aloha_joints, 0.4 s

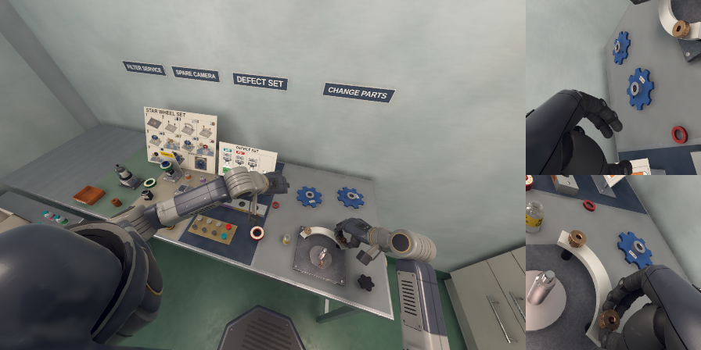R joints 69 17 -70 102 39 -77 -35, 448 -171 948, 0 1 -100, 74 67 1, 17, tips 14 31 124, 24 63 125, 6 62 124, -10 40 61, -21 39 55. L joints 54 53 -89 111 32 -60 -19, 512 116 1053, 51 25 -83, -44 90 0, 35, tips 15 -22 125, 24 -72 125, 7 -72 125, -10 -40 66, -21 -39 60. Torso joints 714. Base. Camera 109 24 1575, 65 21 -73, 31 -95 0
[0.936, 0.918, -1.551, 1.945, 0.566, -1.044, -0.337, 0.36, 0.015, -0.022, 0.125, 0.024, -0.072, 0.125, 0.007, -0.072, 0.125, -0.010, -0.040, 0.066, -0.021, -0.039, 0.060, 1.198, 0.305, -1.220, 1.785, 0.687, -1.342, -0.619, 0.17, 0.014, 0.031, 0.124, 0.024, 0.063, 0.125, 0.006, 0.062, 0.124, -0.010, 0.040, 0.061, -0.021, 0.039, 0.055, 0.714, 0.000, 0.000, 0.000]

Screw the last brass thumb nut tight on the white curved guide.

[0.934, 0.918, -1.550, 1.942, 0.566, -1.042, -0.337, 0.36, 0.015, -0.022, 0.125, 0.024, -0.072, 0.125, 0.007, -0.072, 0.125, -0.010, -0.039, 0.065, -0.021, -0.039, 0.060, 1.245, -0.050, -1.327, 1.932, -0.120, -1.258, 0.108, 0.02, 0.017, 0.049, 0.117, 0.022, 0.053, 0.122, 0.006, 0.053, 0.120, -0.010, 0.040, 0.058, -0.021, 0.039, 0.053, 0.714, 0.000, 0.000, 0.000]
